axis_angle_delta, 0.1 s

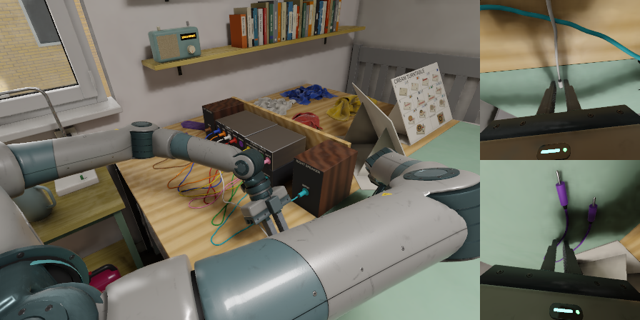R 877 -473 18, 55 -29 -79, 47 88 0, 16. L 522 -243 18, -17 -54 -82, 96 -29 0, 20. Base. Camera 98 -420 595, 69 50 -53, 56 -83 -7

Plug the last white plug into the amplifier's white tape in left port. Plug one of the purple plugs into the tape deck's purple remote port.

right position: 0.0 0.0 0.0; rotation: -0.94 0.32 0.09 0.1; gripper: 0.0
left position: 0.0 0.0 -0.1; rotation: 0.16 -0.17 0.97 0.1; gripper: 0.0
base: 0.0 0.0 0.0
